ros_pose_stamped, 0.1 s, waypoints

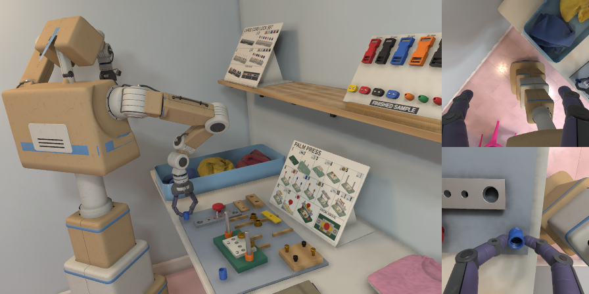R 201 -289 805, 0 0 -100, -69 72 0, 20, tips 0 -17 146, 0 19 146. L 377 159 1252, 0 0 -100, 0 -100 0, 126, tips 0 75 146, 0 -74 147. Base. Camera -887 -1043 1497, 85 43 -30, 42 -90 -10
right_pose: {position: {x: 0.2012, y: -0.2893, z: 0.8051}, orientation: {x: 0.374, y: -0.927, z: 0.000, w: 0.000}}
right_gripper: {position: 0.0199}
right_thumb: {thumb_x: 0.0000, thumb_y: -0.0174, thumb_z: 0.1457}
right_index: {index_x: 0.0000, index_y: 0.0190, index_z: 0.1463}
left_pose: {position: {x: 0.3771, y: 0.1591, z: 1.2520}, orientation: {x: -1.000, y: 0.000, z: 0.001, w: 0.001}}
left_gripper: {position: 0.1261}
left_thumb: {thumb_x: 0.0000, thumb_y: 0.0746, thumb_z: 0.1460}
left_index: {index_x: 0.0000, index_y: -0.0740, index_z: 0.1466}
base: {forward: 0.0000, left: 0.0000, turn_left: 0.000}

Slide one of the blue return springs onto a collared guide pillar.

right_pose: {position: {x: 0.1823, y: -0.3362, z: 0.8544}, orientation: {x: 0.375, y: -0.927, z: -0.002, w: 0.000}}
right_gripper: {position: 0.0059}
right_thumb: {thumb_x: 0.0000, thumb_y: -0.0076, thumb_z: 0.1427}
right_index: {index_x: 0.0000, index_y: 0.0043, index_z: 0.1411}
left_pose: {position: {x: 0.3766, y: 0.1586, z: 1.2524}, orientation: {x: -1.000, y: 0.000, z: 0.001, w: 0.000}}
